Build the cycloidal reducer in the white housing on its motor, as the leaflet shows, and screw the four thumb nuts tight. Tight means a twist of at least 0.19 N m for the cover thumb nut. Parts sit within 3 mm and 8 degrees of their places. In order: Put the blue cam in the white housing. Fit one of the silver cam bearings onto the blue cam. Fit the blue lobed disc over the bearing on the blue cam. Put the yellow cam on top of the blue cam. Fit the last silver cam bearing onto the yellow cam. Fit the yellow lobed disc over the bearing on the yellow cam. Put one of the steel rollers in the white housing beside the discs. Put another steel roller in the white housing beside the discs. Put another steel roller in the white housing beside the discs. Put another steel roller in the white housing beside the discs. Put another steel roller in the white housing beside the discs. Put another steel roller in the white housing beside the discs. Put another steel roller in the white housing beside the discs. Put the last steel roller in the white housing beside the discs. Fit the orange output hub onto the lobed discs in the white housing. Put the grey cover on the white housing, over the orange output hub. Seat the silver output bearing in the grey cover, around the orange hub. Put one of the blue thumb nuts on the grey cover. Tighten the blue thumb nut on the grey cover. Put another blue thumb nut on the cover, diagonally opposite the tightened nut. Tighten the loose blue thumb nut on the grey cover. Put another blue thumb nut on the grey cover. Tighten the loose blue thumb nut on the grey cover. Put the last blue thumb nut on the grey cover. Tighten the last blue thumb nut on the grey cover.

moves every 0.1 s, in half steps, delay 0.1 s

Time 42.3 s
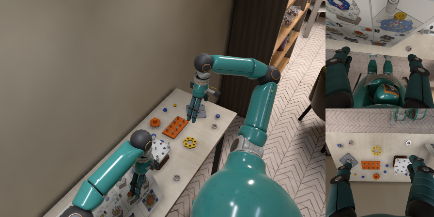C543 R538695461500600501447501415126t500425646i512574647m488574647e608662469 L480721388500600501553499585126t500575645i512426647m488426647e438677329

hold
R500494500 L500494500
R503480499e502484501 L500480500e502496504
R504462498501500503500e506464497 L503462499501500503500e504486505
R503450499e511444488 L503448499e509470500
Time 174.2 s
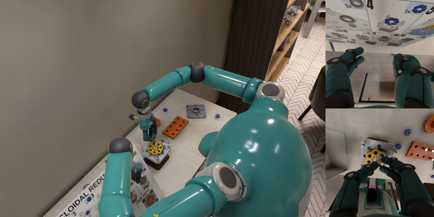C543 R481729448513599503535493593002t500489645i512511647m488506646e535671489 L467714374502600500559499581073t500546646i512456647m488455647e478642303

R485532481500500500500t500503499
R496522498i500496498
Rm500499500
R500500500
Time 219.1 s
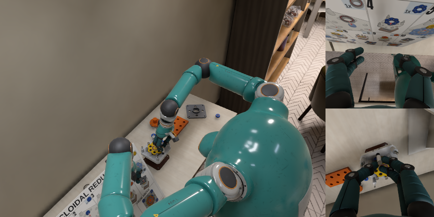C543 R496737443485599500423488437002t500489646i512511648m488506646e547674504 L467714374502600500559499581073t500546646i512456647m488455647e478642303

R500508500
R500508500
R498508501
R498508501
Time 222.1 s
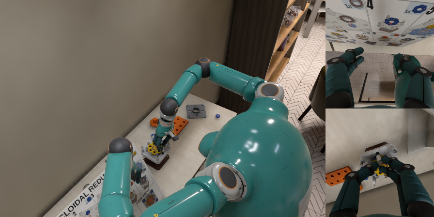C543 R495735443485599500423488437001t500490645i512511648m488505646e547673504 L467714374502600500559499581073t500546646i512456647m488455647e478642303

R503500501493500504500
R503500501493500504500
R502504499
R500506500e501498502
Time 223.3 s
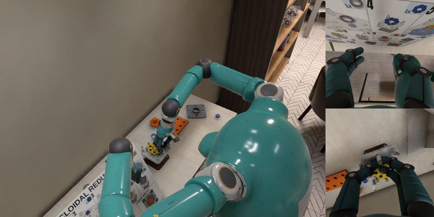C543 R496739444483598496423484438001t500490646i512511648m488505646e549676507 L467714374502600500559499581073t500546646i512456647m488455647e478643303

R498508501
R500508500
R500506500
hold
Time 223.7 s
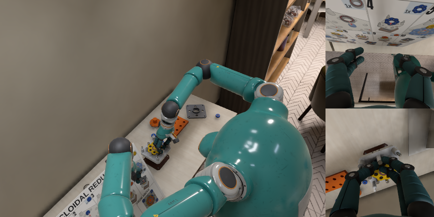C543 R495741444483598496423484438001t500490646i512511648m488505646e549677506 L467714374502600500559499581073t500546646i512456647m488455647e478643303

hold
R500500500
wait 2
Rt500502500i500496499
Rt500499500i500499500
Rt500499500i500502500m500502500
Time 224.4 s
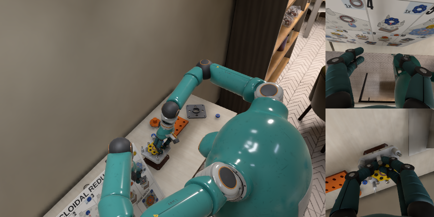C543 R495741444483598496423484438001t500489646i512512648m488505646e549677506 L467714374502600500559499581073t500546646i512456647m488455647e478643303

Rt500497499i500503499m500503500
Rt500496499i500504499m500505500
Rt500494499i500505499m500508500
Rt500496500i500503499m500508500
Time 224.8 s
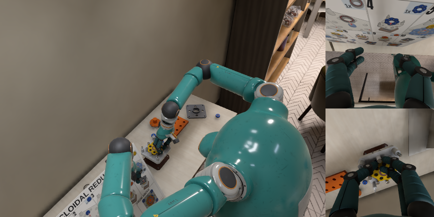C543 R495741444483598496423484438008t500486645i512515647m488508646e549677506 L467714374502600500559499581073t500546646i512456647m488455647e478643303

Ri500501500m500506501
Ri500499500
Ri500499500
Rt500501500
Rm500501500
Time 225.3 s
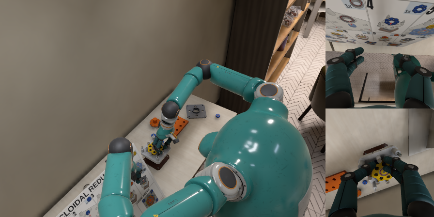C543 R495741444483598496423484438015t500483645i512516647m488515646e549677506 L467714374502600500559499581073t500546646i512456647m488455647e478643303

hold
R499486503t500491500i500508499m500509500
R499462510t500486500i500513499m500514500
R495454532502498499500i500512500
R490468563501490497500
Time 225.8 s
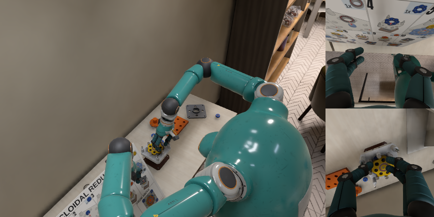C543 R495734447483598496424484437036t500472645i512526646m488526647e550673508 L467714374502600500559499581073t500546646i512456647m488455647e478642303

R485484587502484495500
R484500597502480492500
R485508598504478491500
R485510598505478493500
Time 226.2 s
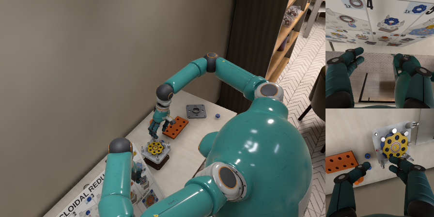C543 R492733467489599496432490427042t500470645i512529647m488529647e558672514 L467714375502600500559499581073t500546646i512456647m488455647e478643303

R482510598505478493500e519494512
R483510599505476493500e513494506
R483512599506476494500
R485514598508478493500
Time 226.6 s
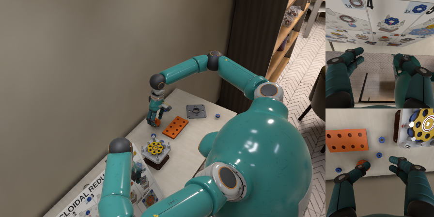C543 R489735486495600497444495417042t500470645i512529647m488529647e561672516 L467714374502600500559499581073t500546646i512456647m488455647e478642303

R485522591506480494500
R485526580505484497500
R490534556503490498500
R495536528
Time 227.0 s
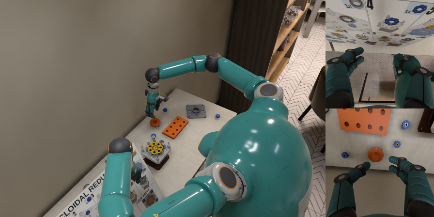C543 R486741506499600500456500410042t500470645i512529647m488529647e560675515 L467714374502600500559499581073t500546646i512456647m488455647e478642303

R498530508
hold
R500502500
hold
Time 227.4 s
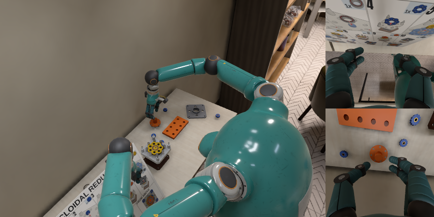C543 R486745507499600501456501410042t500470645i512529647m488529647e560677515 L467714374502600500559499581073t500546646i512456647m488455647e478642303

hold
hold
R500518500
R503536501
R504546502
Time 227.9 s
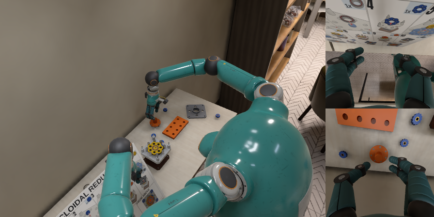C543 R487749508499600501456501410042t500470645i512529647m488529647e560679515 L467714374502600500559499581073t500546646i512456647m488455647e478642303

R504542502
R503536501e500512500
R501528502e500508500
R500516500e500506500
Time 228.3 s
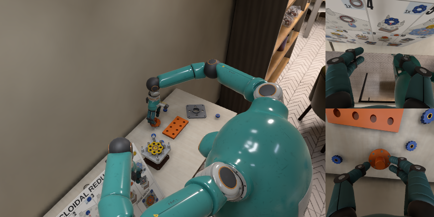C543 R487757508499600501456501410042t500470645i512529647m488529647e560683515 L467714374502600500559499581073t500546646i512456647m488455647e478643303

R500504500e502502499
hold
hold
Rt500504500i500496500m500496500
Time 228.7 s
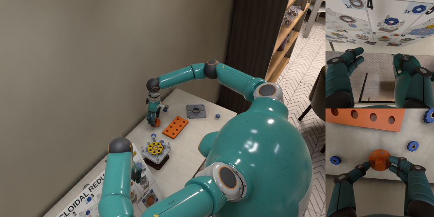C543 R487757508499600501456501410042t500470645i512529647m488529647e560683515 L467714374502600500559499581073t500546646i512456647m488455647e478642303

Rt500505500i500495500m500495500
Ri500495500
Rt500505500i500495500m500495500
R500500500t500504500i500495500m500495500
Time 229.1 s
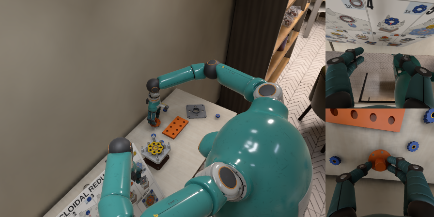C543 R487757508499600501456501410032t500475645i512523647m488524647e560683515 L467714374502600500559499581073t500546646i512456647m488455647e478642303

Rt500504500i500495500m500495500
Rt500504500i500495500m500495500
Rt500504500i500495500m500495500
Rt500504500i500495500m500495500
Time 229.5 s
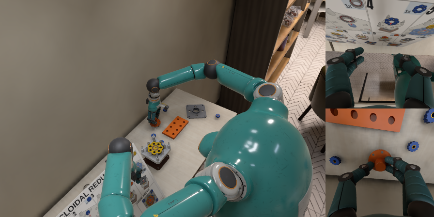C543 R487757508499600501456501410021t500480645i512518647m488518647e560683515 L467714374502600500559499581073t500546646i512456647m488455647e478642303

Rt500504500i500495500m500495500
Rt500502500i500495500m500495500
Ri500498499m500499499
Rt500505498i500496498m500497498
Rt500506498m500497498
R500498500t500507498m500495499
R500484500t500506498i500496499
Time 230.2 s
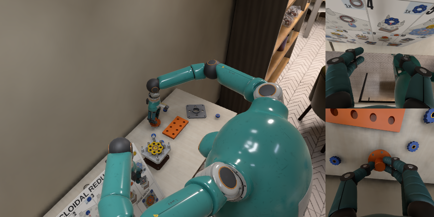C543 R487757508499600501456501410016t500482645i512515647m488516646e560683515 L467714374502600500559499581073t500546646i512456647m488455647e478642303

R500466500
R500446500
R501430497
R500414496500504500500
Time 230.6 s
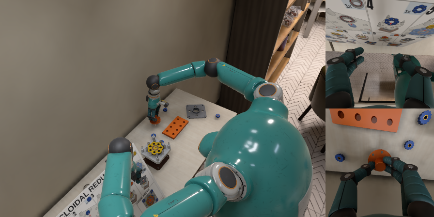C543 R487748508499600501456501410016t500482645i512515647m488516647e561678516 L467714374502600500559499581073t500546646i512456647m488455647e478642303

R501406490500506500500e504448502
R501412469500506500500e499450498
R502426446500506500500e493460495
R502456423499506498500e485476490
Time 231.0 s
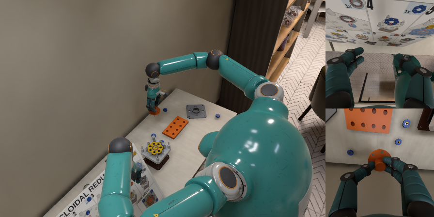C543 R487729503498600501452500412016t500482645i512515647m488516647e561668516 L467714375502600500559499581073t500546646i512456647m488455647e478642303

R503476408499508498500
R502490402499508498500
R502496402500506500500
R504498401500506500500
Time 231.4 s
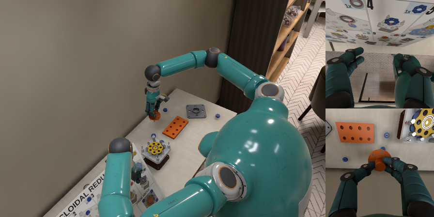C543 R488725483499600501448500415016t500482645i512515647m488516647e555666512 L467714374502600500559499581073t500546646i512456647m488455647e478642303

R504500401499508498500
R501500401499508498500
R500502403500506500500e458494459
R502512414500504500500
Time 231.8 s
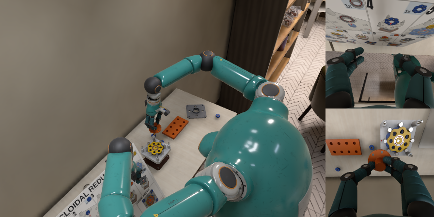C543 R488724461499600501443501418016t500482645i512515647m488516647e547666504 L467714374502600500559499581073t500546646i512456647m488455647e478642303

R502524427500504500500
R502534455
R500532484
R501520497
